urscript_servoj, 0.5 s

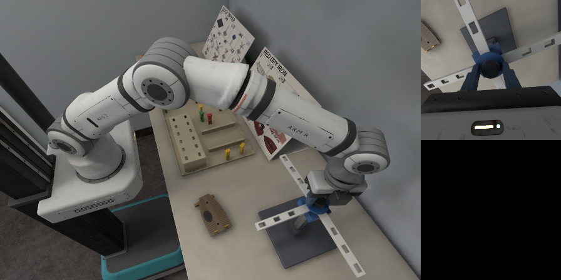R joints 33 48 64 0 68 -107, 628 -373 247, 0 0 -100, 96 -28 0, 42. Torso joints 569. Base. Camera 305 -519 811, 16 60 -78, 95 -31 -4
servoj([0.5817, 0.8435, 1.1202, 0.0028, 1.1830, -1.8664])
rq_move(157)
set_torso([0.569])
set_base([0.000, 0.000, 0.0000])

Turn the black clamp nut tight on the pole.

servoj([0.5820, 0.8420, 1.1216, 0.0031, 1.1827, -2.8954])
rq_move(250)
